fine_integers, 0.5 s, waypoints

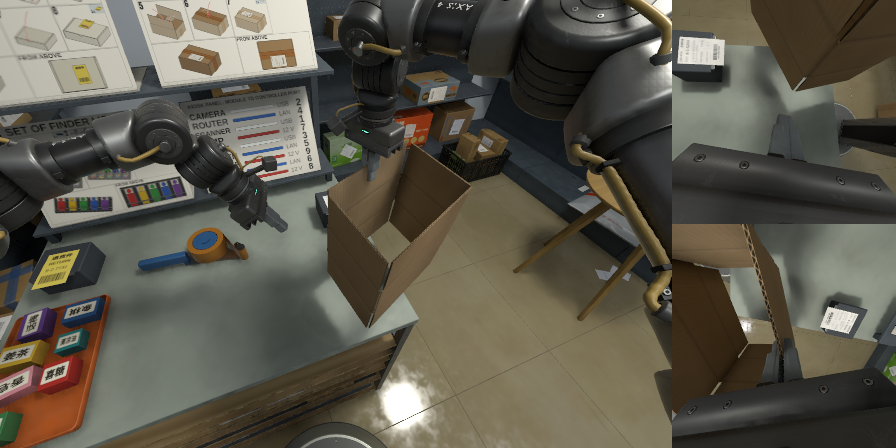R 608 -73 346, 0 0 -100, 72 70 0, 3. L 547 125 245, 4 -52 -85, -100 -10 1, 0. Base. Head 0 47. Camera 131 0 696, 68 0 -73, 0 -100 0
60779,-7290,34590,-12199,-28941,36,302,54670,12498,24474,20075,-18200,5619,0,0,0,0,-16,8191

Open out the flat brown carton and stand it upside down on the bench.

60679,-7242,34682,-12081,-28988,43,0,54609,12577,24544,20076,-18207,5626,16,5,0,3192,-18,8191
